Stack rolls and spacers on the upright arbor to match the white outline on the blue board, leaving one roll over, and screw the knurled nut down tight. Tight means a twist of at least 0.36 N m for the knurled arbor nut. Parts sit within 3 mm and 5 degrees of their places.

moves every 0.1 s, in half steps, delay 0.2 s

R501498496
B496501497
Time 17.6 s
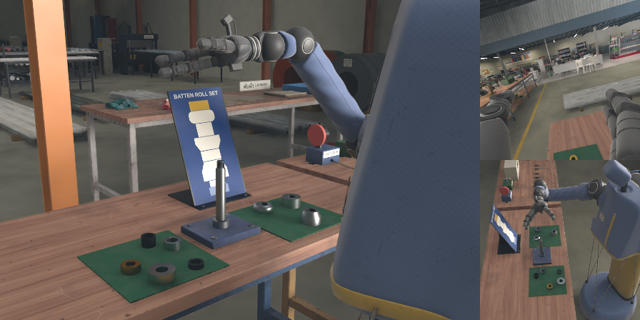C515 R466515528423507437441530575152t500408677i515590678m485590678e597584625

B485505490
B471510482
B459514475
B451516470
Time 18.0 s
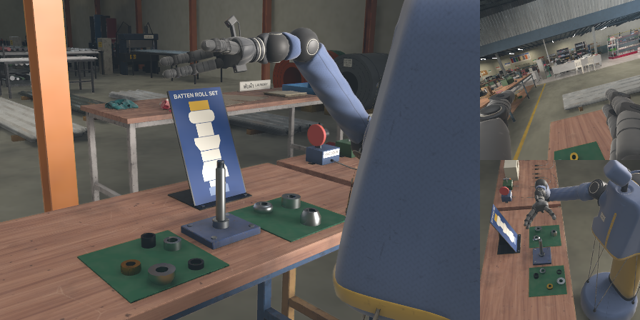C515 R473515527421507439443531576152t500408677i515590678m485590678e608584619

B447518467
B449518467
B455516471
B463512477
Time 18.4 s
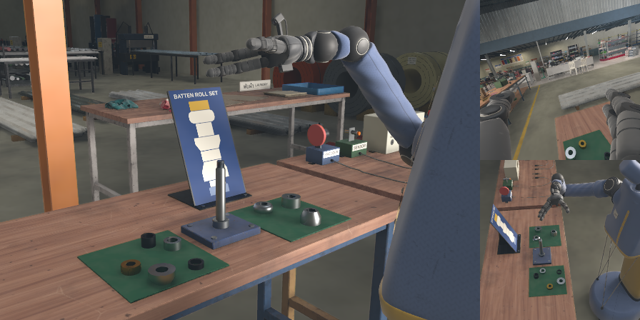C515 R500514519415506447451530582152t500408677i515590678m485590678e641584599

B477507485
B490503493
hold
hold
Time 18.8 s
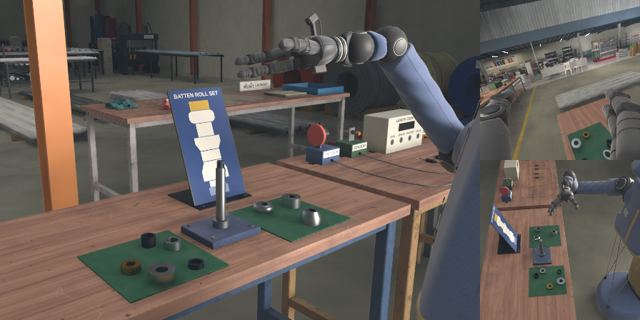C515 R512514515413506451455530584152t500408677i515590678m485590678e657584588

hold
hold
hold
R500496496
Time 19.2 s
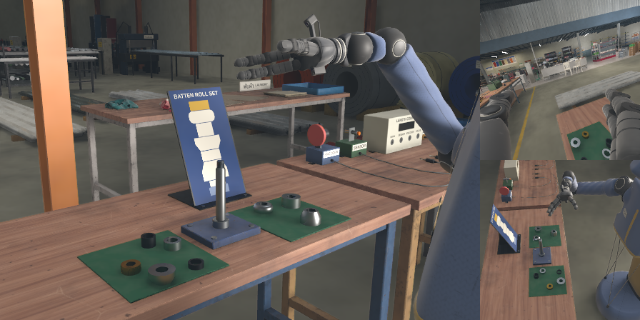C515 R511515516413507451455530584152t500408677i515590678m485590678e657584588

hold
hold
hold
R497506493494500491500t500505500i500495500m500495500
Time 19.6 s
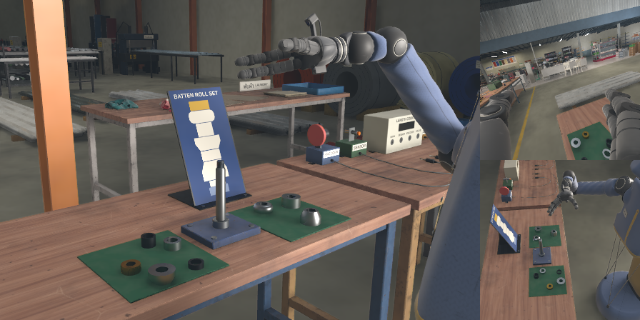C515 R511515516413507451455530584152t500408677i515590678m485590678e657584588

R493516493487502483500t500512500i500488500m500488500
R488526492481504474500
R486534489477506469500t500510499i500490499m500490499
R486534489477506466500t500508499i500489499m500489499
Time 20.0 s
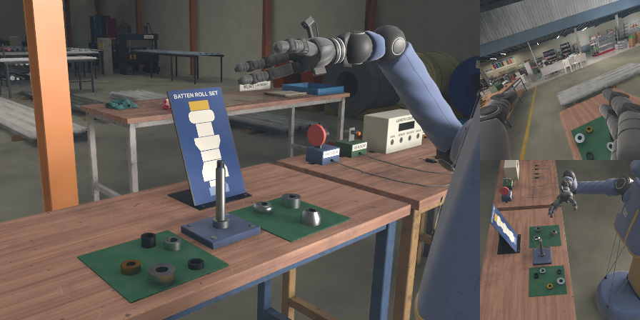C515 R509519515413512451461543581139t500418677i515580679m485580679e655582589

R486534489476508463500t500507500i500489500m500489500
R483534489476510463500t500506500i500488500m500488500
R483534489477510466500t500506500i500487500m500487500
R483534489477512466500t500507500i500488500m500488500
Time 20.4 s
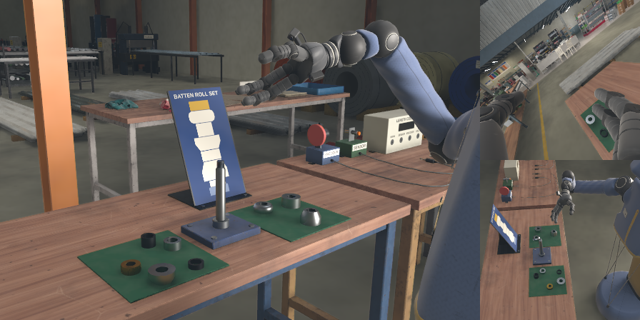C515 R506527513416526453480566572118t500427677i515567678m485567678e648576592

R485534490478514464500t500508500i500488500m500488500
R486534489479514465500t500509500i500488500m500488500
R484534488478516467500t500509500i500488500m500488500
R483534489478516467500t500509500i500488500m500488500
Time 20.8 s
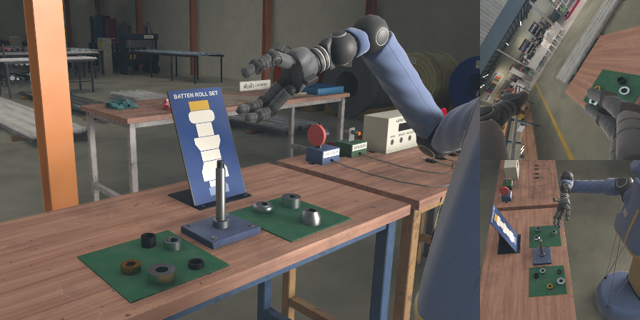C515 R502536512420539455506581559094t500436677i515553678m485553678e639572594

R483534489481518467500t500509500i500488500m500488500
R483534489481520467500t500510500i500488500m500488500e473460513
R484534488480520468500t500511500i500495500m500495500e486450515
R486534489481522467500t500512500i500495500m500495500e488442519
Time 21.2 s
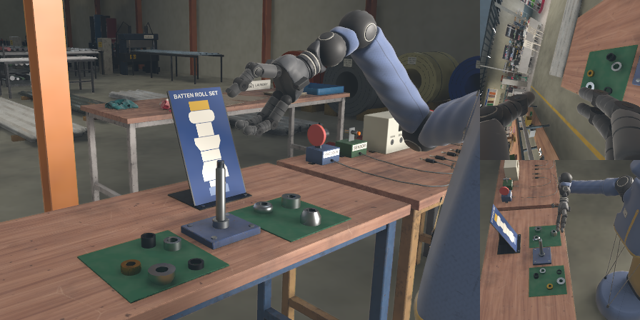C515 R498545510425551458533584542069t500447677i515539678m485539678e630567596

R485536490483522468500t500512500e487434517
R485534490483522470500t500503500i500499500m500499500e487440513
R483534489482524469500t500507499i500492499m500492499e477446509
R483534489483526468500t500503500i500499500m500499500e475440510
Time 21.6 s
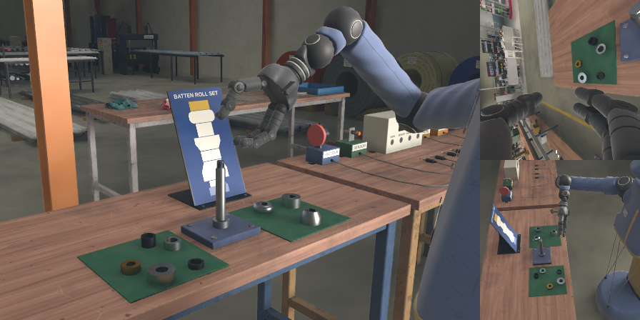C515 R495553509431562462558578522053t500460677i515535678m485535678e625553600

R483534489486526470500t500507499i500496499m500496499e471438508
R484534488485528471500t500515497i500491498m500491498e467446503
R483536489485530471500t500502500i500502500m500502500e464444501
R485534490488530471500t500498501i500504501m500504501e464436501
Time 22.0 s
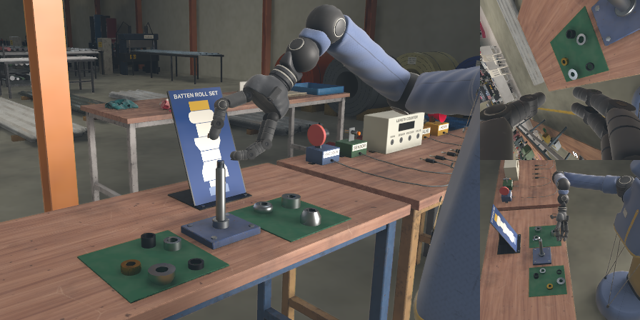C515 R491562507440572466577564498040t500467676i515530677m485530677e617540601

R485534490489530472500e463442498
R483534489488530474500e461446494
R484534488488532474500e455454493
R485536490491534473500
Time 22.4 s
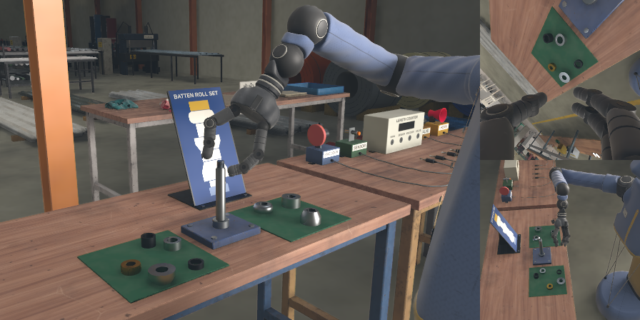C515 R487571505449581471585545473045t500465677i515533678m485533678e608527600

R485534490493534474500e451454488
R483534489493534474500e453428484
R483534489494534475500e451442483
R484536488495534478500e451454481
